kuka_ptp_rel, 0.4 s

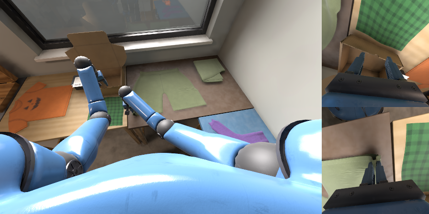R joints -45 38 61 0 -99 37, 488 187 41, 0 0 -100, -13 99 0, 10. L joints 19 38 83 -1 -108 4, 640 406 163, 19 8 -98, -39 92 0, 60. Torso joints 652. Base. Camera 97 -2 761, 50 -2 -87, -4 -100 0

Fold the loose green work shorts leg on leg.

R: PTP_REL {A1 1.92, A2 -1.62, A3 9.59, A4 0.90, A5 -6.92, A6 -1.86}
R: GRIP(5.4)
